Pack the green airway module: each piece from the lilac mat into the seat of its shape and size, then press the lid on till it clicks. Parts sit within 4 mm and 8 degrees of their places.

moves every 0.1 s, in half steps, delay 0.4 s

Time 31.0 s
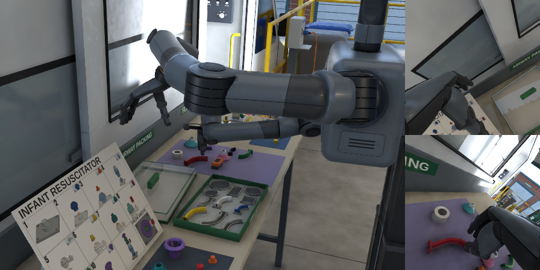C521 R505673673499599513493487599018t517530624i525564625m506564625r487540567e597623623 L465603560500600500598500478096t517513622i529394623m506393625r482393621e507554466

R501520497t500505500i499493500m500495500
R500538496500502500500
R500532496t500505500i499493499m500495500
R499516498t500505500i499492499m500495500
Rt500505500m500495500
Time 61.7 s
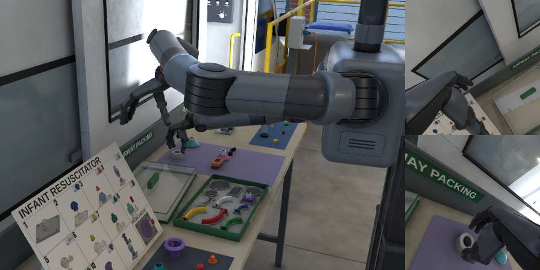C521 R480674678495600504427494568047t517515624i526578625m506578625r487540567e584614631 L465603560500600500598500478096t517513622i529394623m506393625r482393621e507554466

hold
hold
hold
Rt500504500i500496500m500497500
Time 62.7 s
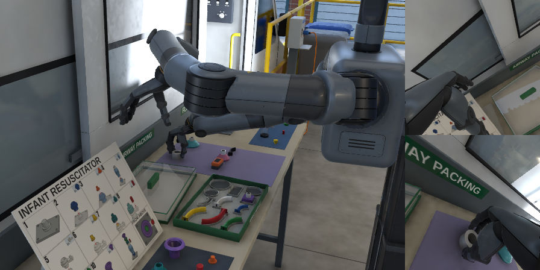C521 R480679678495600504427494568040t517518624i526574625m506575625r487540567e583615629 L465603560500600500598500478096t517513622i529394623m506393625r482393621e507554466

Rt501515497i499493498m500497498r500500497
hold
Ri499493499m500495499r500500497
R502498499i499492498r500500497
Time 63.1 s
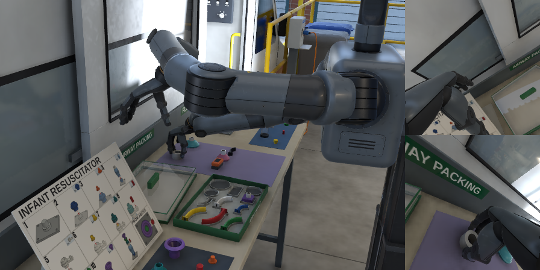C521 R480678678495600504427494568037t517518624i526571625m506571625r487540567e583615629 L465603560500600500598500478096t517513622i529394623m506393625r482393621e507554466

R502488499t501512498i499491498m500494499r500500497
R502476499r500500497
R504460494499496498500e516488519
R507450483496490497500r500501497e525484526
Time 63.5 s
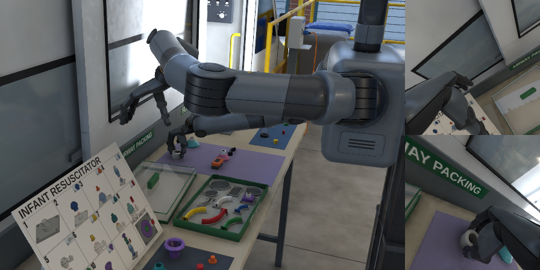C521 R480679678495600504427494568034t517521623i526571625m506572625r487540563e583615629 L465603560500600500598500478096t517513622i529394623m506393625r482393621e507554466

R520454457496472495500t502514497
R531468430495454494500t502515497m500494498r500501498
R538482413496444491500t502517497i499491498r500501498
R540492408496442491500i499490498m500493498
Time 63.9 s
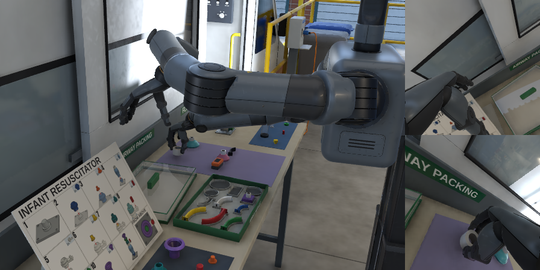C521 R480672677496600504425495566034t517520623i526570625m506571625r487540560e585614631 L465603560500600500598500478096t517513622i529394623m506393625r482393621e507554466

R541498405497440493500r500501499
R541500405497440495500
R541500405497440495500
R542500407498440496500
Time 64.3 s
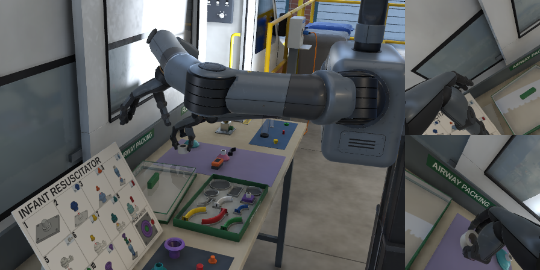C521 R487666662500600501407500538034t517521623i526570625m506571624r487542557e596611637 L465603560500600500598500478096t517513622i529394623m506393625r482393621e507554466

R542500407498438501500
R542500407497440504500
R542502407497440504500
R542500407495440504500
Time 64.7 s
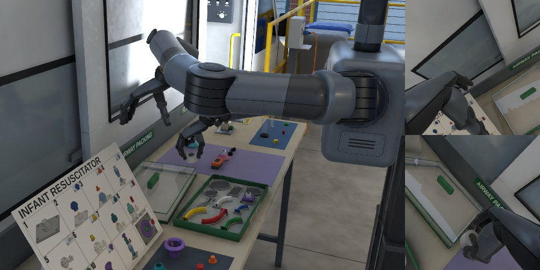C521 R496666642504600501400504495034t517521624i526570625m506571624r486543556e606606642 L465603560500600500598500478096t517513622i529394623m506393625r482393621e507554466

R543500409494440507500
R540502412493442508500
R534510426494452505500
R523516447493466503500
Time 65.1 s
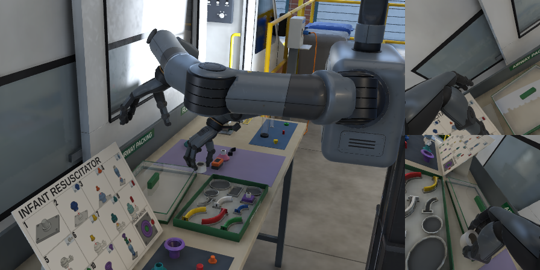C521 R505666622501600502412502452034t517521624i526570625m506571624r486543556e611601645 L465603560500600500598500478096t517513622i529394623m506393625r482393621e507554466

R514522469495480503500
R506524488498490501500
R501516497
hold
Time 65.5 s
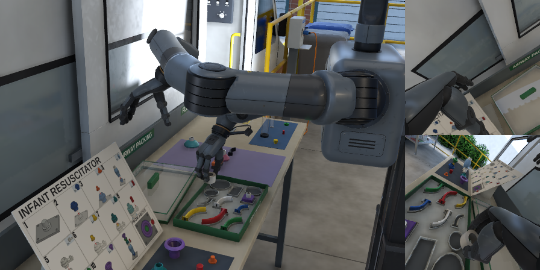C521 R513667604496600498436496423034t517521624i526570625m506571624r486543556e611599646 L465603560500600500598500478096t517513622i529394623m506393625r482393621e507554466

hold
hold
hold
R500500500
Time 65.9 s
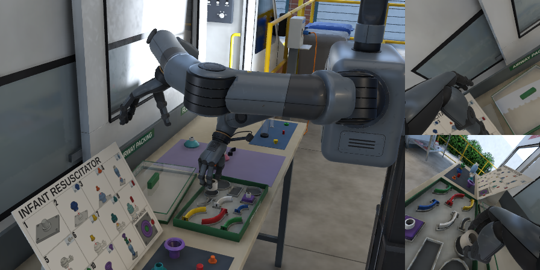C521 R514671602496600496442494419034t517521624i526570625m506571624r486543556e610601645 L465603560500600500598500478096t517513622i529394623m506393625r482393621e507554466

hold
R502508499500502500500
R503516501
R503520501
R501518502
R500516500
R500514500
hold
